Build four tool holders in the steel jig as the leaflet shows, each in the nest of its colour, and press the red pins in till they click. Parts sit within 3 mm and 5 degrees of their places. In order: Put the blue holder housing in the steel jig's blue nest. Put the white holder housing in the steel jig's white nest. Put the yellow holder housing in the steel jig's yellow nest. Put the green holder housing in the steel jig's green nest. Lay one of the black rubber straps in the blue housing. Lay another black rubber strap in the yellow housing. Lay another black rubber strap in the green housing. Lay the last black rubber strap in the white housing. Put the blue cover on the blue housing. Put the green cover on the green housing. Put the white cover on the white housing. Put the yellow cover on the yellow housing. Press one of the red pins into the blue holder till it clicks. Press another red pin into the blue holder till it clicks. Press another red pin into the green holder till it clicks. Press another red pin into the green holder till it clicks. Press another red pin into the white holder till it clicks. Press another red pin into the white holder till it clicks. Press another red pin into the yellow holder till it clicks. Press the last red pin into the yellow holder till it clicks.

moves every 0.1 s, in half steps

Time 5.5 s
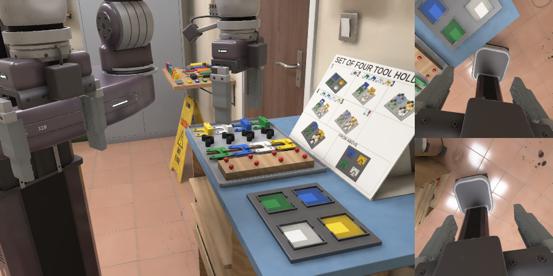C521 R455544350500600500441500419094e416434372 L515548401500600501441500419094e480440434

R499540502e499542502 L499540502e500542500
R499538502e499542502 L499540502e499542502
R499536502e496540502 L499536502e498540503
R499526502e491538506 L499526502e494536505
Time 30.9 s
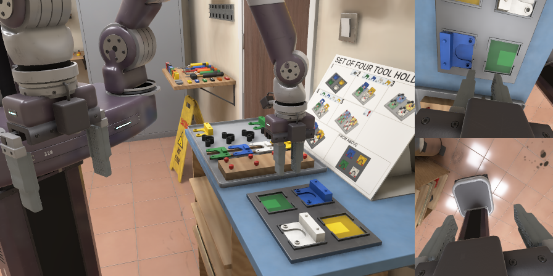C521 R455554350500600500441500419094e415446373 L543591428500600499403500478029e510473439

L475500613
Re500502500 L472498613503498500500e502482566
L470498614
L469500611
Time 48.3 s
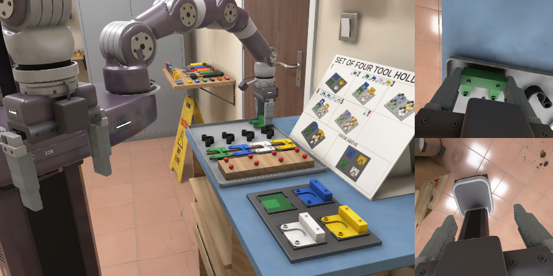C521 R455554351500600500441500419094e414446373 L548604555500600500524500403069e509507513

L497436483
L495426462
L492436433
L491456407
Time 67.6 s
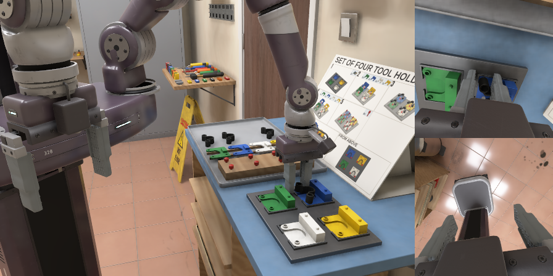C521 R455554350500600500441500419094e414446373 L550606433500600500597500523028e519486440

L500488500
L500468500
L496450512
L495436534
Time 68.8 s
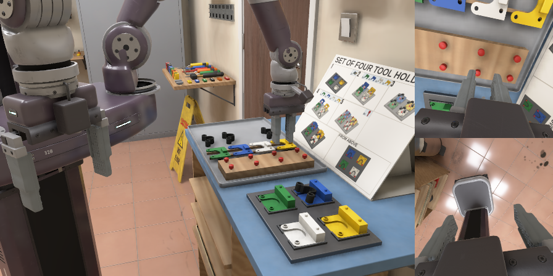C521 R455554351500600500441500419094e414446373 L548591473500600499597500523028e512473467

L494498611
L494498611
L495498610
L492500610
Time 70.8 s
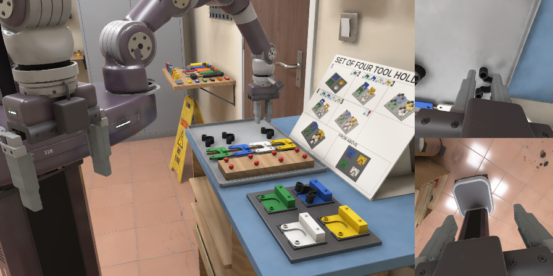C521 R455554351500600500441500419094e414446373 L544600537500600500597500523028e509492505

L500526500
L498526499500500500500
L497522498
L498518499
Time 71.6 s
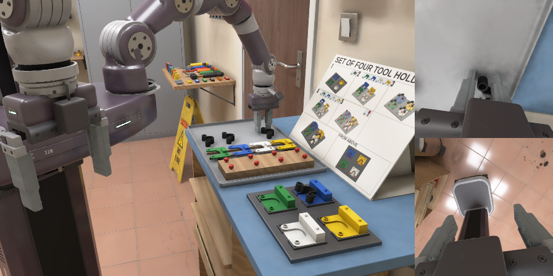C521 R455554351500600500441500419094e414446373 L544608537500600500597500524028e511498506

L498498499500500500497
hold
L498498499500500500497
hold
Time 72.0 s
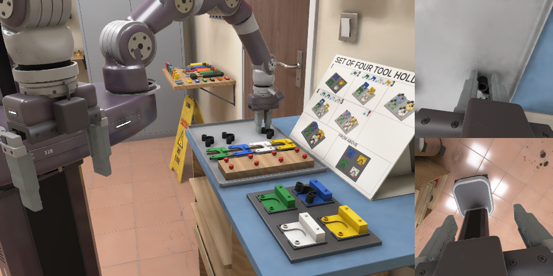C521 R455554351500600500441500419094e414446373 L544608537500600500597500524022e511498506

L498498499500500500497
hold
L497496500501500498497
hold
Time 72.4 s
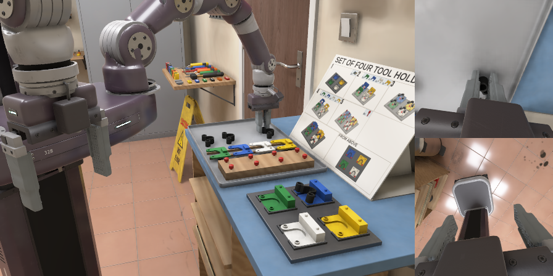C521 R455554351500600500441500419094e414446373 L544608537500600501597500524017e511497506

L498494499500500500500
L498478499
L498458496
L498438482
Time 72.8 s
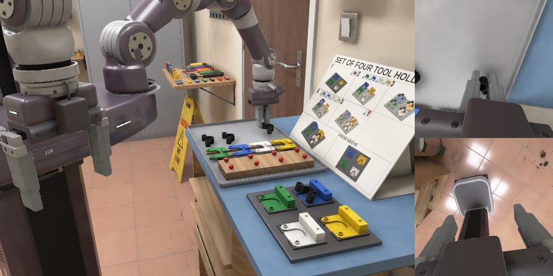C521 R455554351500600500441500419094e414446373 L544602536500600500597500524016e510494505

L501428461
L505440432
L506460406
L509480393
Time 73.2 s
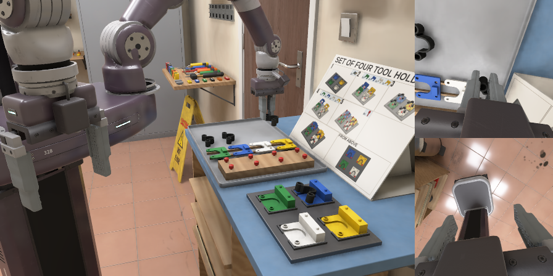C521 R455554351500600500441500419094e414446373 L546591521500600501597499524016e509482496

L509490388
Re500502500 L508498387497500500500e518476444
L506498389
L508498390
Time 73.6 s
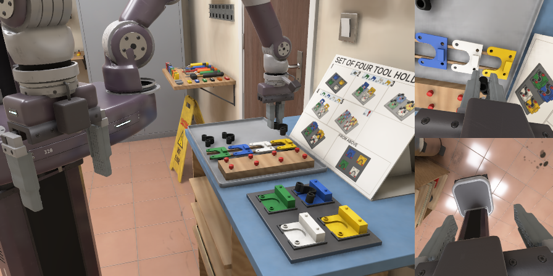C521 R455554351500600500441500419094e414446373 L548591498500600501597500524016e512476483

L508498390
L508500387
L508500387
L506498389497500500500
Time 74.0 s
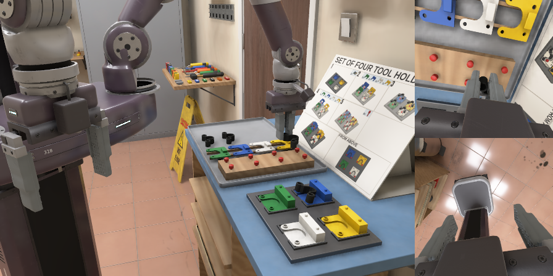C521 R455554351500600500441500419094e414446373 L551591475500600501597500524016e514474469

L506498389
L506498389
L508498387
L506498389
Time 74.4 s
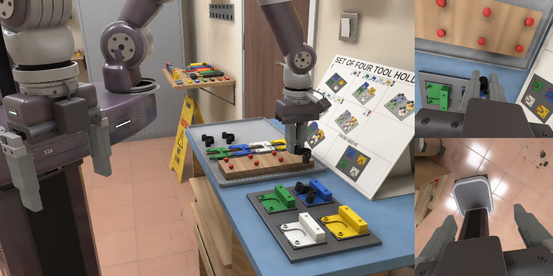C521 R455554351500600500441500419094e414446373 L553591452499600501597500524016e515475455

L508498387
L506498389
L506500389
L506500389
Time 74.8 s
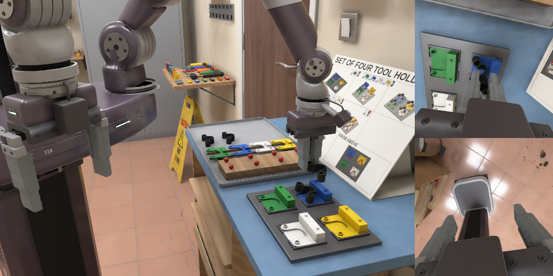C521 R455554350500600500441500419094e414446373 L556591428500600501597500524016e515477441

L506502389
L507510391
L508518400
L503534431
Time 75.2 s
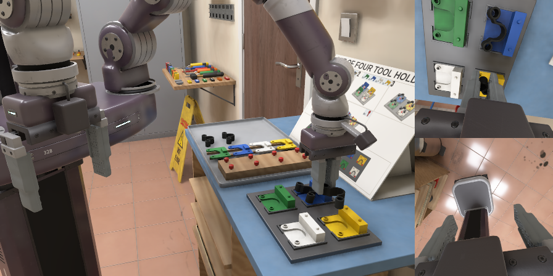C521 R455554350500600500441500419094e414446373 L558594407500600501597500524016e516484428

L501542464
L499540487
L500530497
L498518499
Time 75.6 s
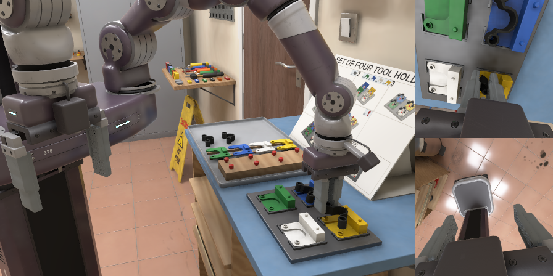C521 R455554350500600500441500419094e414446374 L558602404500600501597500524016e518491424

L498508499
L497502500
hold
hold
hold
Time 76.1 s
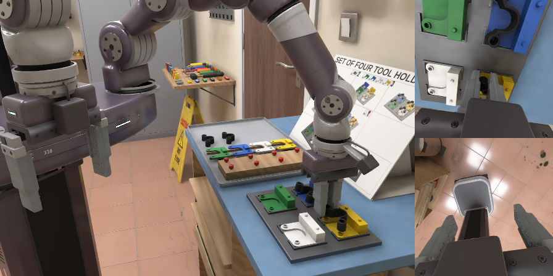C521 R455554350500600500441500419094e414446373 L558602404500600500597500524016e518492424

L498502499
L498504499500498500500
L497506500
L497508500
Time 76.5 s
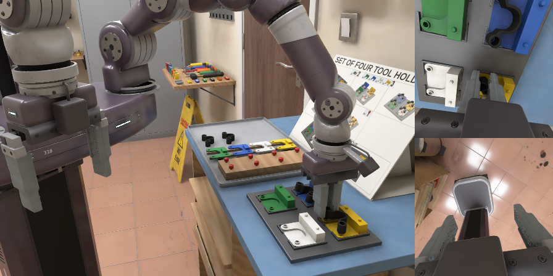C521 R455554350500600500441500419094e414446373 L558604404500600500597500525016e518493424

L497508500
L499508502
L499504502
hold
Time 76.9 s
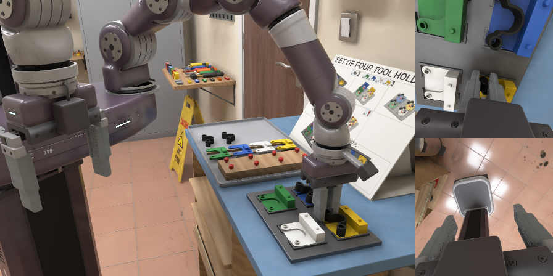C521 R455554350500600500441500419094e414446373 L558605404500600500597500525016e519494424

hold
L497498500500500500512
hold
hold
hold
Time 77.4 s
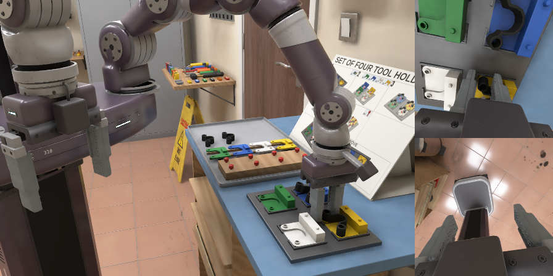C521 R455554350500600500441500419094e414446373 L558605404499600500597500525028e519494424

L500486500
L500466500
L492448514
L485438538
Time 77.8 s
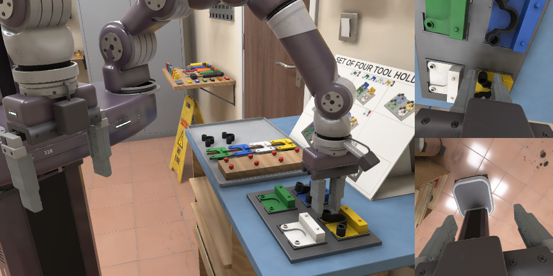C521 R455554350500600500441500419094e414446373 L558601404500600500597500525028e517489425

L475444566
L467462590500500500500
L462482603
L460492607
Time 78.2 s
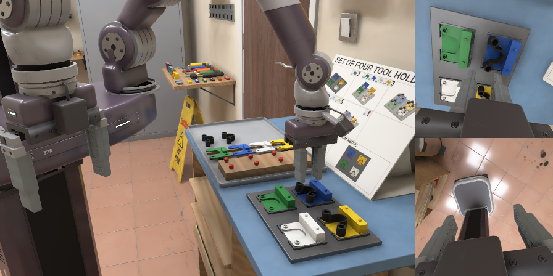C521 R455554350500600500441500419094e414446373 L551591422501600499597500525028e513477436

L459498608
L460500609
L460500609
L459498608
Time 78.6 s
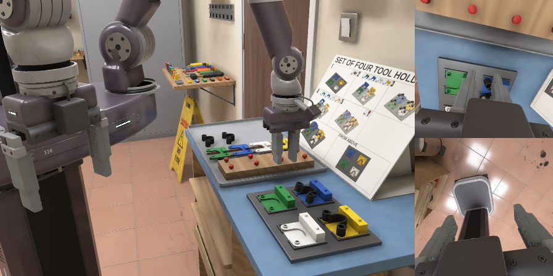C521 R455554350500600500441500419094e414446373 L543591444500600499597500525028e511472449

L459498608
L459500608
L457500610
L459498608503502502500
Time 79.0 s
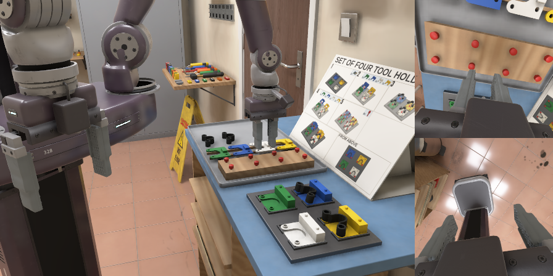C521 R455554351500600500441500419094e414446373 L534591466500600499597500525028e508469463

L459498608
L459500608
L457500610503500500500
L456500609
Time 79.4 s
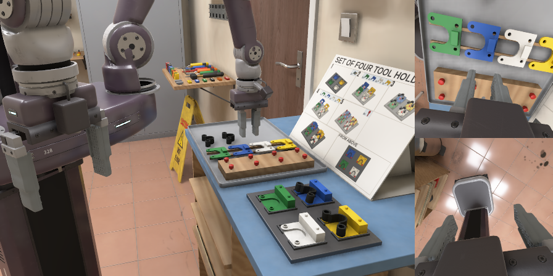C521 R455554351500600500441500419094e414446373 L526591488500600499597500524028e503468478

L456498609
L459498608
L459502608
L457506607
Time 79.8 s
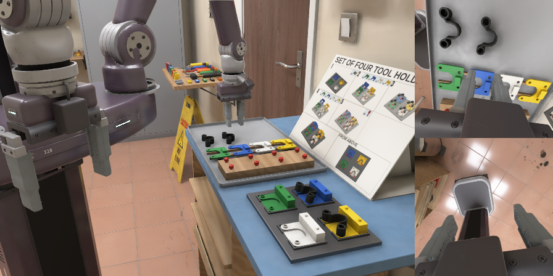C521 R455554351500600500441500419094e414446373 L517591511500600499597500524028e496470493

L462512596
L469522577
L480530552
L488532526
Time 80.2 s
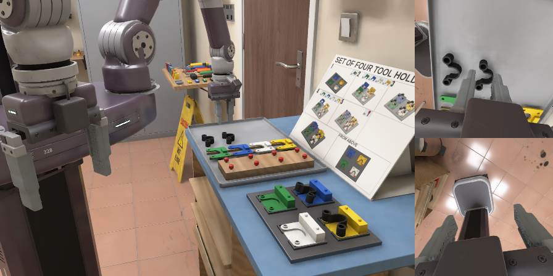C521 R455554351500600500441500419094e414446373 L511596527500600499597500524028e492475504

L494524508
hold
hold
hold
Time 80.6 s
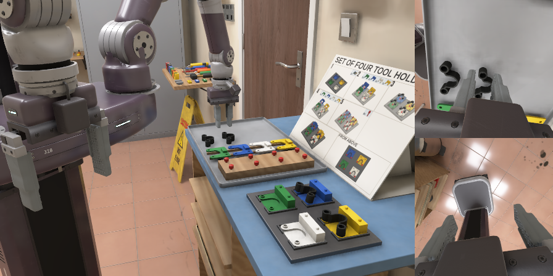C521 R455554351500600500441500419094e414446373 L510599528500600499597500524028e493478506

hold
hold
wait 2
L500508497501500498497
L499518494
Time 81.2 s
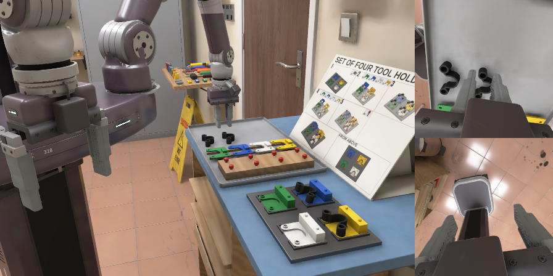C521 R455554351500600500441500419094e414446373 L510599528500600500597500524025e493478506

L500524497
L498526499
L498524499
L498520499
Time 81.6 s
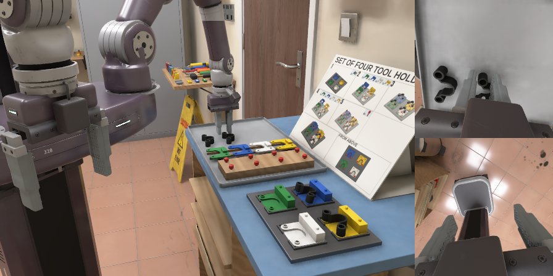C521 R455554351500600500441500419094e414446373 L510605528500600500597500524025e495483508

L500514497500502500503
L500508497
L498502499502500501497
hold
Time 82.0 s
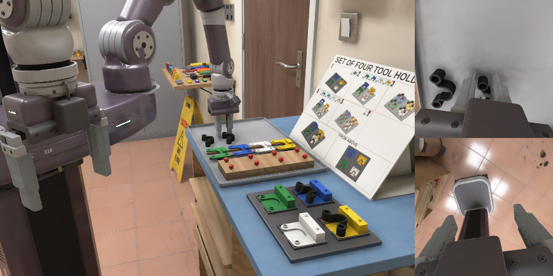C521 R455554351500600500441500419094e414446373 L510608528500600500597500523025e496485508

L498498499501500498500
L498498499501500498497
L498498499500500500500
L498498499500500500497
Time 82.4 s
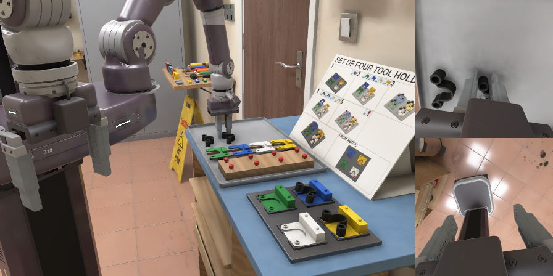C521 R455554351500600500441500419094e414446373 L510608528500600501597500523022e496485508

hold
L498498499500500500497
hold
L501496498
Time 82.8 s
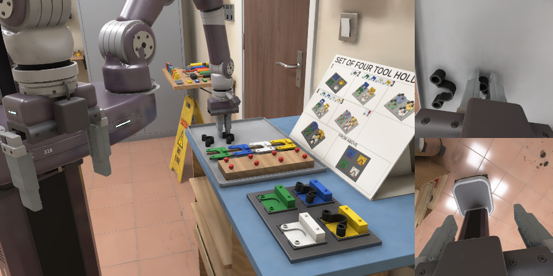C521 R455554351500600500441500419094e414446373 L510608528500600501597500523017e496485508

L500480497
L500460497
L505440486
L514430471
